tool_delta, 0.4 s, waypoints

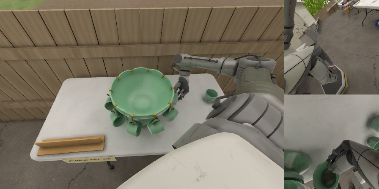R 198 631 492, -59 32 -74, 55 83 -8, 2, tips 17 40 134, 27 57 136, 7 60 135, -11 46 60. L -499 373 80, 0 100 0, -28 0 96, 21, tips 14 -25 134, 16 -76 135, 7 -47 80, -11 -43 71. Base. Head -38 50. Camera 726, 0 77 64, 100 0 0

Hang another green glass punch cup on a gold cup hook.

R501499497500500500528t498486500i499517499m500514501r500497509 L500500500500500500499t500501500i500500500m500500500r500500500 B500500500
